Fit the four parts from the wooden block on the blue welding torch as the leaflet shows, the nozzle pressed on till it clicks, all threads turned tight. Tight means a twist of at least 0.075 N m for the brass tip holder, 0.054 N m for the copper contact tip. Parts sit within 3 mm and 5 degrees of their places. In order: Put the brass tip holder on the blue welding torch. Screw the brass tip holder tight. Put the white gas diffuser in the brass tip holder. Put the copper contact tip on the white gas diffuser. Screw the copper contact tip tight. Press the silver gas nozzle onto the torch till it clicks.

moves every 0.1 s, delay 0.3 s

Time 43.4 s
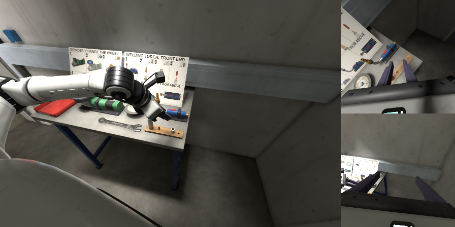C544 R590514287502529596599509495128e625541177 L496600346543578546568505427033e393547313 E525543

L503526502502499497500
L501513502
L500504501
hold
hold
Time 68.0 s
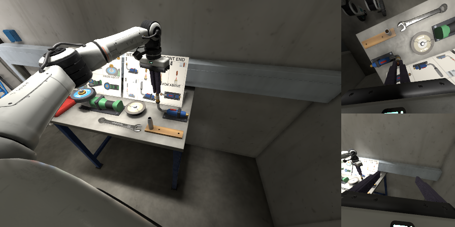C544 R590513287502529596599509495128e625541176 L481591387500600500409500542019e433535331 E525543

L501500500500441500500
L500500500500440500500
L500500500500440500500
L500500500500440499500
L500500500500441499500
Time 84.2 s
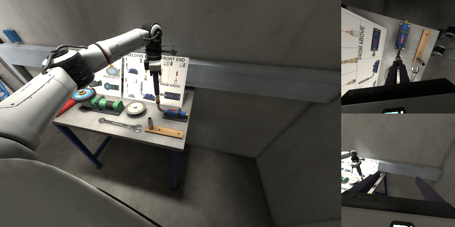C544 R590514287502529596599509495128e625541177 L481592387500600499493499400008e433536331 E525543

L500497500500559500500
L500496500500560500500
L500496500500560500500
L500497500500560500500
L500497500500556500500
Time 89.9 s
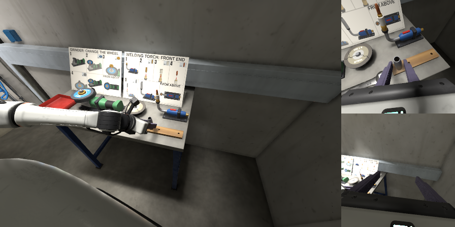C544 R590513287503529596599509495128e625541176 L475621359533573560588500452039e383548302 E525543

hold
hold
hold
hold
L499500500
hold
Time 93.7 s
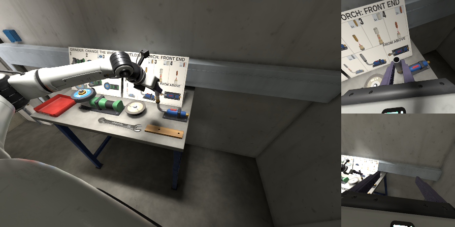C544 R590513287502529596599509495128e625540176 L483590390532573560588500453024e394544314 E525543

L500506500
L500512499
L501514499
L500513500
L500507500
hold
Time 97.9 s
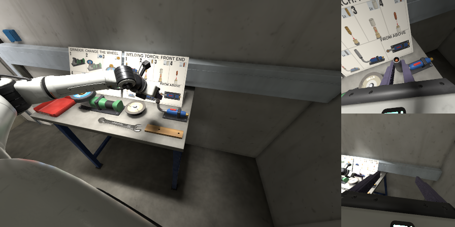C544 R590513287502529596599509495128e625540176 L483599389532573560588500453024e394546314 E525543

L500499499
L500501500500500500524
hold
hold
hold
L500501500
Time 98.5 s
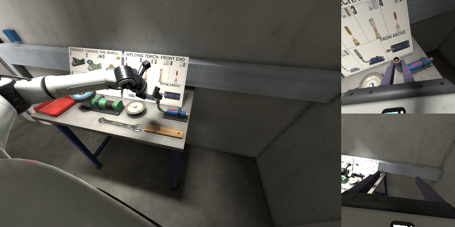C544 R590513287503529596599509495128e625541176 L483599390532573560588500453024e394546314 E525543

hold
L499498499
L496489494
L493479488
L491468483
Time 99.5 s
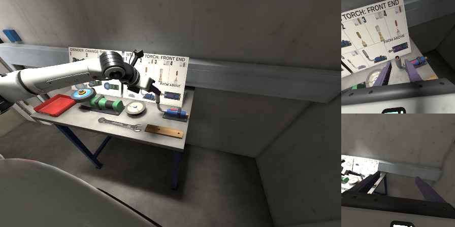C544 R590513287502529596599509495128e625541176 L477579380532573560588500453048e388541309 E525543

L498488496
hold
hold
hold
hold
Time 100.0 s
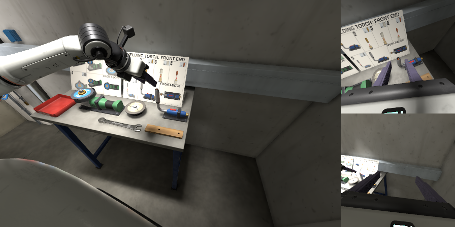C544 R590513287502529596599509495128e625541176 L476570377532573560588500453048e387539308 E525543

hold
hold
hold
hold
hold
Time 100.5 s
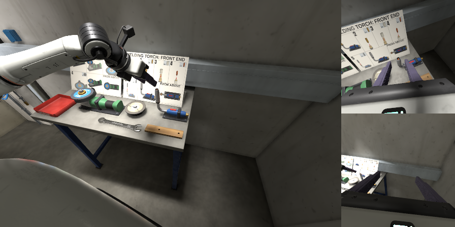C544 R590513287502529596599509495128e625541176 L476571377532573560588500453048e387539308 E525543

hold
hold
hold
hold
hold
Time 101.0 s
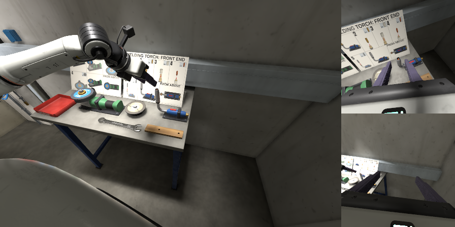C544 R590513287503529596599509495128e625541176 L476571377532573560588500453048e387539308 E525543

done
